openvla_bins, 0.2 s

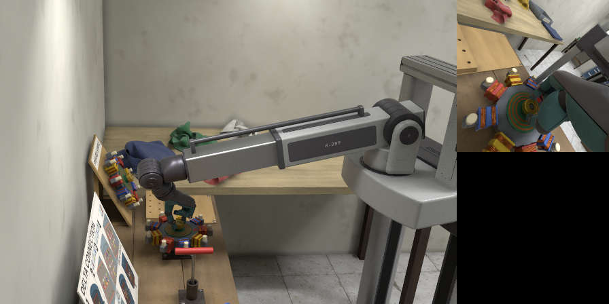R -152 216 1715, -7 91 40, 79 -20 58, 5, tips 7 29 121, 18 66 123, 7 31 72, -8 28 65, -17 31 57. Base. Camera 986, 7 -91 -40

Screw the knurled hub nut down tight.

128 128 128 126 144 136 0 129 128 128 128 128 128 128 128 127 128 129 127 128 128 128 128 128 128
